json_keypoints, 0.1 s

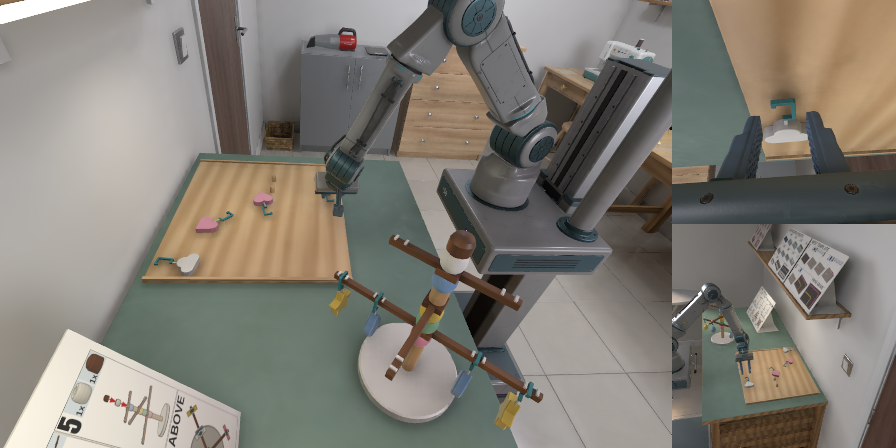R 503 -64 49, 4 -61 -79, 100 6 0, 36. Base. Camera 587 721 597, -10 -76 -64, -99 6 8
{"arm": {"points": [498.5, 9.6, 144.0, 475.0, -65.6, 49.2, 531.1, -62.4, 49.4]}, "base": [0.0, 0.0, 0.000]}

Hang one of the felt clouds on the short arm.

{"arm": {"points": [497.4, -1.1, 124.3, 475.7, -77.3, 29.9, 531.7, -73.2, 30.5]}}
